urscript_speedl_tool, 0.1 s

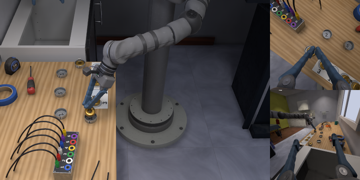R -395 760 1465, 39 7 -92, -91 -10 -40, 124. L -154 916 912, -45 86 -25, -49 0 87, 1. Camera 983, 2 67 74, 100 -4 0

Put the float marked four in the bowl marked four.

speedl(in_tool([0.000, 0.000, 0.000, 0.00, 0.00, 0.00]), a=5) # right
rq_move(0) # right
speedl(in_tool([0.003, -0.007, 0.006, 0.00, 0.00, 0.00]), a=5) # left
rq_move(255) # left
